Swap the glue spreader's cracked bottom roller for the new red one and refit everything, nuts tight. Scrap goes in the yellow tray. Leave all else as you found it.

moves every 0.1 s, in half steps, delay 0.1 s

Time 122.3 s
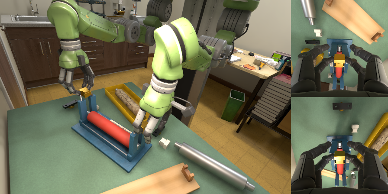C533 R447575376508599494558500581040t518472647i518528646m482520646r482480646e484530443 L512575330492600506442501418052t519534647i518466646m482480644r482521645e562529387

hold
hold
hold
hold
hold
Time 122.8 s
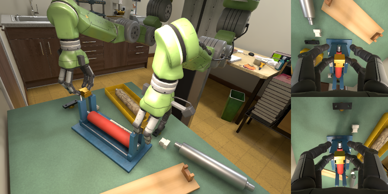C533 R446575376509599494558500581040t518472647i518528646m482520646r482480646e484530443 L512575330492600506442500418052t519534647i518466646m482480644r482521645e562530387

hold
L502498504
L504498506
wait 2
L502494502
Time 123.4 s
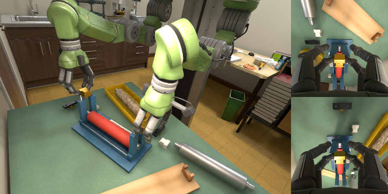C533 R446575376509599494558500581040t518472647i518528646m482520646r482480646e484530443 L512575330492600506442500418052t519534647i518466646m482480644r482521645e562530387

hold
L502498502
R502504504 L502506504500500502500
R504512504498502500500 L500510506500498504500
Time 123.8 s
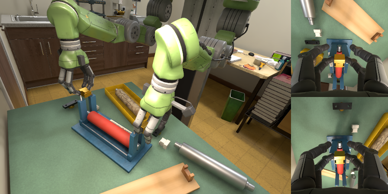C533 R446575376508599494558500581040t518472647i518528646m482520646r482480646e484530443 L512575330492600506442500418052t519534647i518466646m482480644r482521645e562530387

R504514502 L502512506
R504512502 L502512504
R502512502 L502512502
R502510504 L502510502
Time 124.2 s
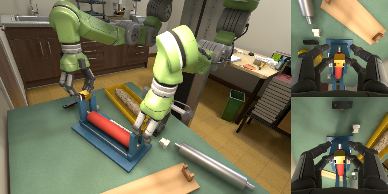C533 R447578376508599493559500581040t518472647i518528646m482520646r482480646e484533443 L512578330490599506443499418052t519534647i518466646m482480644r482521645e563533388

R502504504
hold
hold
L502498504
